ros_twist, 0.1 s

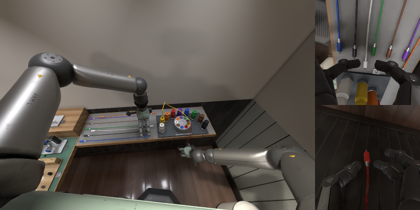R 497 -190 646, 52 12 -84, -41 90 -12, 23, tips 0 -22 145, 23 42 147, 0 19 146, -23 41 147. L 542 128 909, 0 0 -100, 97 23 0, 25, tips 0 22 129, 23 -103 129, 0 -20 131, -23 -102 129. Base. Camera 136 6 1514, 69 6 -72, 8 -100 0

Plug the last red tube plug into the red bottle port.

right_twist: {linear: {x: 0.000, y: 0.000, z: 0.000}, angular: {x: 0.00, y: 0.00, z: 0.00}}
right_gripper: {position: 0.020}
right_thumb: {thumb_x: 0.000, thumb_y: 0.039, thumb_z: -0.005}
right_index: {index_x: 0.000, index_y: 0.000, index_z: 0.000}
right_middle: {middle_x: 0.000, middle_y: -0.037, middle_z: -0.001}
right_ring: {ring_x: 0.000, ring_y: 0.000, ring_z: 0.000}
left_twist: {linear: {x: 0.000, y: 0.000, z: 0.000}, angular: {x: 0.00, y: 0.00, z: 0.00}}
left_gripper: {position: 0.025}
left_thumb: {thumb_x: 0.000, thumb_y: 0.000, thumb_z: 0.000}
left_index: {index_x: 0.000, index_y: 0.000, index_z: 0.000}
left_middle: {middle_x: 0.000, middle_y: 0.000, middle_z: 0.000}
left_ring: {ring_x: 0.000, ring_y: 0.000, ring_z: 0.000}
cmd_vel: {linear: {x: 0.000, y: 0.000}, angular: {z: 0.00}}
